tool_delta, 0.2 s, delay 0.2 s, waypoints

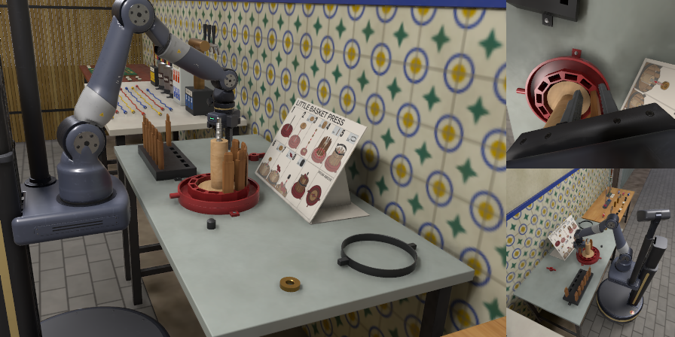R -83 449 1488, 0 100 0, 62 0 78, 32. Base. Camera 587, 1 33 94, 100 -3 0

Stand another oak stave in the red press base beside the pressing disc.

R644541501500500521500 B500500500
